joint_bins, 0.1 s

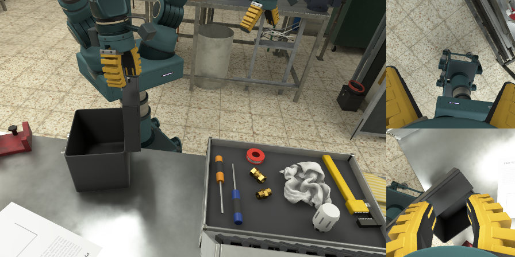R joints 4 15 0 90 -19 64 -28, 557 -296 1224, 18 4 -98, 49 -87 5, 38. L joints -12 21 0 85 -20 79 17, 546 173 1246, 0 0 -100, 0 -100 0, 87. Torso joints 155. Camera 1051 -539 1537, -56 52 -64, 64 77 7

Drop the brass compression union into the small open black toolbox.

121 135 128 125 125 121 145 108 128 128 128 128 128 128 128 254 128
